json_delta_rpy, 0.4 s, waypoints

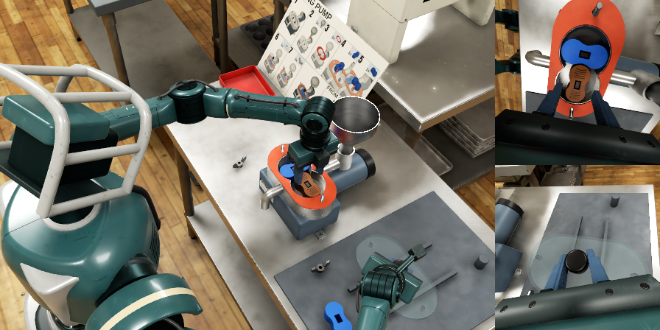R 592 -291 128, 67 24 -70, 34 -94 -1, 33. L 555 4 170, 0 0 -100, 100 -5 0, 52. Base. Camera 23 -556 1172, 33 52 -79, 85 -53 0

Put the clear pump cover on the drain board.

{"right": {"position": {"x": -1.3, "y": 0.6, "z": -64.0}, "grip": 0.01}, "left": {"position": {"x": -0.3, "y": 0.4, "z": 0.5}, "rotation": {"roll": 0.0, "pitch": -0.1, "yaw": -0.2}}, "base": {"forward": 0.0, "left": -0.2, "turn_left": 0.0}}
